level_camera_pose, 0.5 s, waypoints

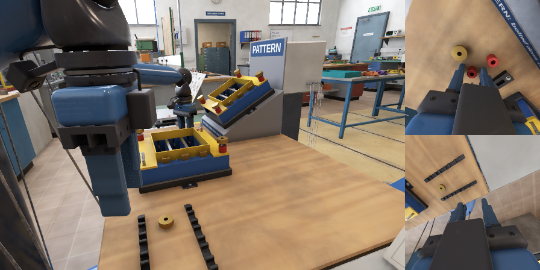R -99 143 218, 0 100 0, 1 0 -100, 42. L -81 296 879, 0 100 0, 76 0 -65, 38. Base. Camera 313, -1 34 94, 100 4 0
R475536304500600500501500400042 L480574470500600500576500435038 B500500500

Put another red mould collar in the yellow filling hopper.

L480574470500600500576500435000
